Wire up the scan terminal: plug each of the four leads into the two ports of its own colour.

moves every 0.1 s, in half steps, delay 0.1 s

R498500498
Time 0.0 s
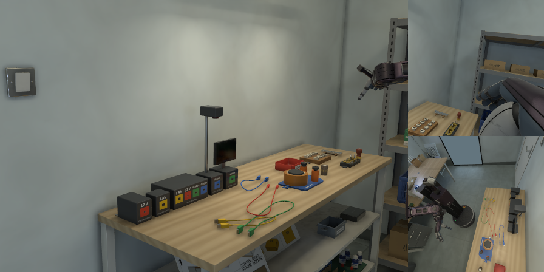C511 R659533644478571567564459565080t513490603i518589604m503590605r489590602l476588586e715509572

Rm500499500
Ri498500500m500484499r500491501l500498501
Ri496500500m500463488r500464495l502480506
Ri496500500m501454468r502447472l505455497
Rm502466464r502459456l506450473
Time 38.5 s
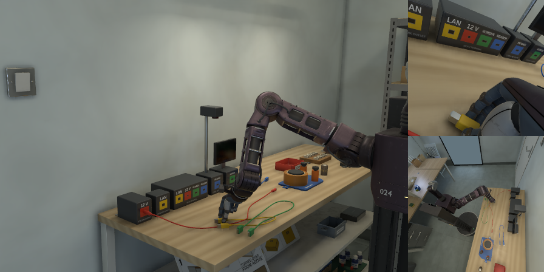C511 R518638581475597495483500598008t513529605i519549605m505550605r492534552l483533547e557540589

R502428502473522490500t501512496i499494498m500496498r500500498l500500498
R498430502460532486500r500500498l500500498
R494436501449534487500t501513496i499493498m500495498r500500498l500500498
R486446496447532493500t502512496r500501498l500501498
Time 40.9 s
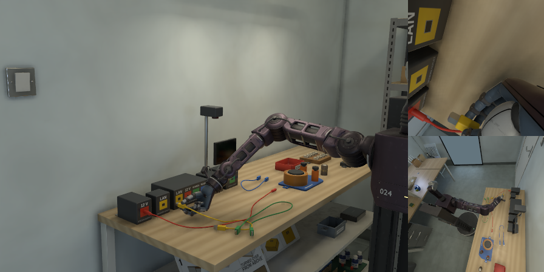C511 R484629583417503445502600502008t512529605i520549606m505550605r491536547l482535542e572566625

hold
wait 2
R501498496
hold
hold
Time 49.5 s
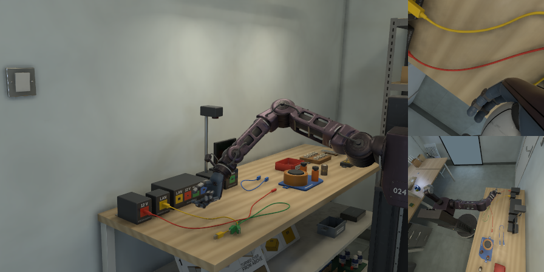C511 R495612556430507428508600502022t513522604i520556605m506557605r492533555l482533550e574551616

hold
hold
hold
hold
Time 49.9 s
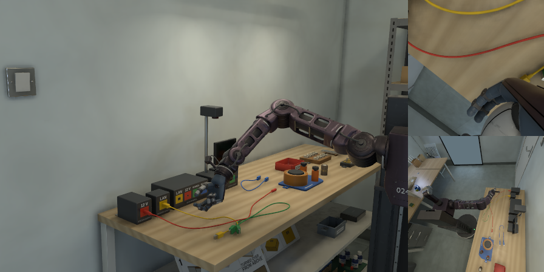C511 R496612554432507427508600502022t513522604i520556605m506557605r492533555l482533550e573551615

hold
R508500501508492499500t500499500i500501500
R512502502518480499500m500501500
R520504505531468498500
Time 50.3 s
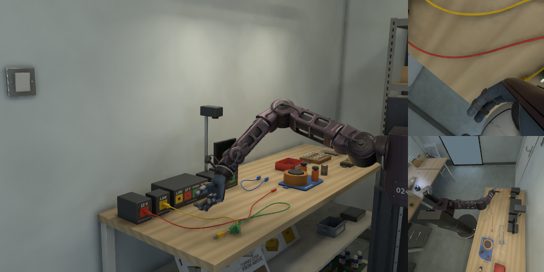C511 R497613554436511424508599508023t513521604i520557605m506557605r492533555l482533550e573551615

R523504505541460498500
R527502506547458496500
R528502504549458497500
R528502504551460499500
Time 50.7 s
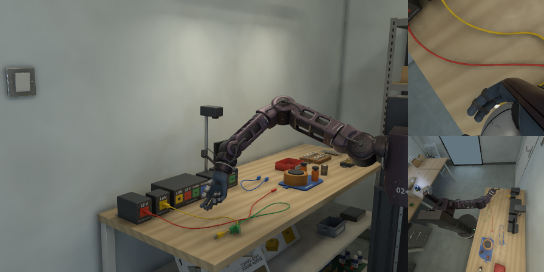C511 R503614555459536416503592539024t512521604i520557605m506557605r492533555l482533550e573547612

R528502504550460501500
R530502502550462503500
R530504502552462505500
R530506500551462507500
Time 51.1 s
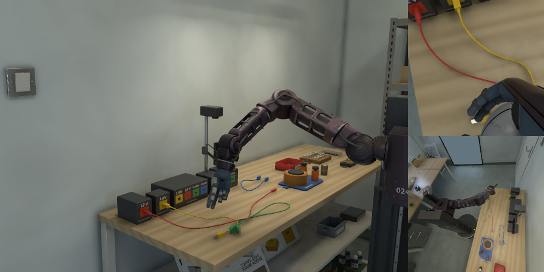C511 R509616557480564426487573567024t512521604i520557605m506557605r492533555l482533550e572540605

R528508500551464509500
R528510500551464511500
R528514500551464513500
R527518498548464517500
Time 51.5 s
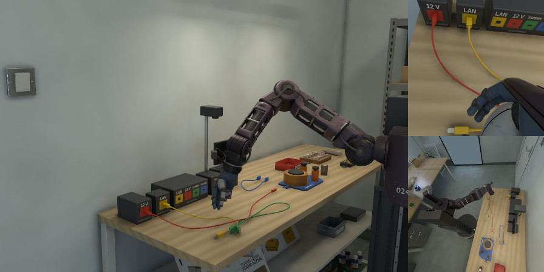C511 R514619558490586449463544582024t512521604i520557605m506557605r492533555l482533550e571531595

R527522498548462521500
R527524498545462522500
R526524500541462524500
R524526501529470520500
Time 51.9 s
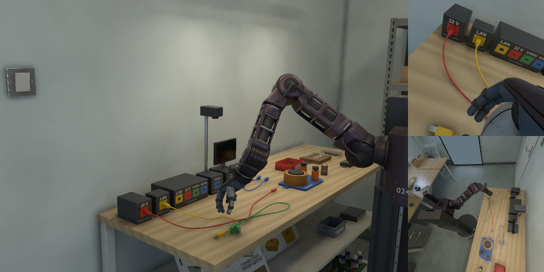C511 R519624558486596476438511577024t512521604i520557605m506557605r492533555l482533550e569527581

R522526501518480515500
R514518500509490507500
hold
hold
